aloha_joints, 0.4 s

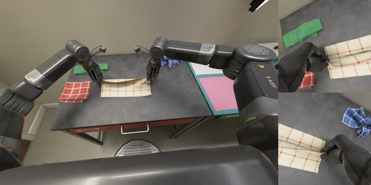R joints 84 31 -95 88 76 -74 77, 496 -100 911, -41 21 -89, 86 -21 -45, 0, tips 15 42 125, 22 53 126, 4 47 125, -12 47 122, -28 49 109. L joints 63 38 -62 88 62 -88 59, 506 188 912, -41 -22 -88, -86 -21 46, 0, tips 14 -43 124, 23 -50 126, 4 -47 126, -13 -47 122, -27 -49 109. Torso joints 332. Base. Head -5 56. Camera 72 -6 1410, 54 -5 -84, -9 -100 0
[1.099, 0.667, -1.080, 1.533, 1.088, -1.544, 1.038, 0.00, 0.014, -0.043, 0.124, 0.023, -0.050, 0.126, 0.004, -0.047, 0.126, -0.013, -0.047, 0.122, -0.027, -0.049, 0.109, 1.474, 0.543, -1.660, 1.540, 1.329, -1.289, 1.337, 0.00, 0.015, 0.042, 0.125, 0.022, 0.053, 0.126, 0.004, 0.047, 0.125, -0.012, 0.047, 0.122, -0.028, 0.049, 0.109, 0.332, 0.000, 0.000, 0.000, -0.087, 0.976]

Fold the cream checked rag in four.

[1.137, 0.523, -1.090, 1.181, 1.175, -1.564, 0.836, 0.00, 0.017, -0.056, 0.119, 0.020, -0.039, 0.121, 0.005, -0.043, 0.124, -0.013, -0.047, 0.122, -0.028, -0.049, 0.109, 1.412, 0.433, -1.624, 1.220, 1.488, -1.322, 1.106, 0.00, 0.017, 0.058, 0.119, 0.020, 0.042, 0.122, 0.005, 0.042, 0.123, -0.012, 0.047, 0.122, -0.028, 0.049, 0.109, 0.332, 0.000, 0.000, 0.000, -0.085, 0.976]
